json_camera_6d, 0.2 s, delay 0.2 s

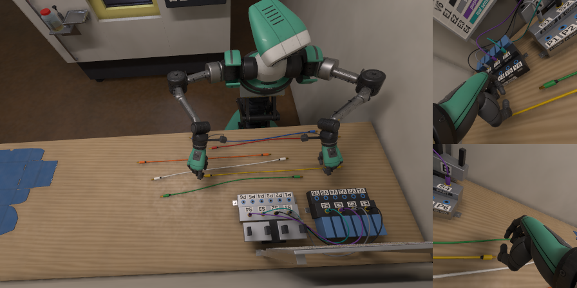R -57 130 945, 13 57 81, -32 80 -51, 5, tips 18 32 106, 18 61 108, 6 43 74, -10 40 66, -21 39 59. L 492 106 950, 17 47 87, -18 -85 50, 4, tips 18 -33 107, 18 -61 107, 6 -43 74, -10 -40 66, -22 -39 59. Base. Camera 1003, -5 -45 -89
{"right": {"position": [-0.057, 0.130, 0.945], "rotation": [0.940, 0.189, -0.286, -0.315, 0.802, -0.507], "gripper": 0.005, "thumb": [0.018, 0.032, 0.106], "index": [0.018, 0.061, 0.108], "middle": [0.006, 0.043, 0.074], "ring": [-0.010, 0.040, 0.066], "little": [-0.021, 0.039, 0.059]}, "left": {"position": [0.492, 0.106, 0.950], "rotation": [-0.969, 0.242, 0.056, -0.183, -0.849, 0.495], "gripper": 0.004, "thumb": [0.018, -0.033, 0.107], "index": [0.018, -0.061, 0.107], "middle": [0.006, -0.043, 0.074], "ring": [-0.010, -0.040, 0.066], "little": [-0.022, -0.039, 0.059]}, "base": [0.000, 0.000, 0.000]}

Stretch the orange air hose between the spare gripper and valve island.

{"right": {"position": [-0.130, 0.145, 0.983], "rotation": [0.979, 0.154, 0.132, -0.074, 0.878, -0.473], "gripper": 0.005, "thumb": [0.017, 0.033, 0.106], "index": [0.018, 0.062, 0.108], "middle": [0.006, 0.044, 0.074], "ring": [-0.010, 0.040, 0.066], "little": [-0.021, 0.039, 0.059]}, "left": {"position": [0.510, 0.112, 0.968], "rotation": [-0.941, 0.227, 0.250, -0.089, -0.882, 0.463], "gripper": 0.004, "thumb": [0.018, -0.032, 0.107], "index": [0.018, -0.061, 0.107], "middle": [0.006, -0.043, 0.075], "ring": [-0.010, -0.040, 0.066], "little": [-0.021, -0.039, 0.060]}, "base": [0.000, 0.000, 0.000]}
